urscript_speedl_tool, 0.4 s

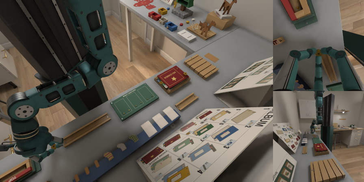R -337 559 120, 0 100 5, 26 -5 96, 14, tips 0 -15 152, 14 8 152, -13 8 152. Base. Camera 607, -1 82 57, 100 1 0

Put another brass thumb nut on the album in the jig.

speedl(in_tool([-0.208, 0.147, -0.042, -0.49, 0.08, -0.98]), a=5)
rq_move(255)
set_thumb([0.000, 0.000, 0.000])
set_index([0.000, 0.000, 0.000])
set_middle([0.000, 0.000, 0.000])
set_base([0.000, 0.000, 0.000])
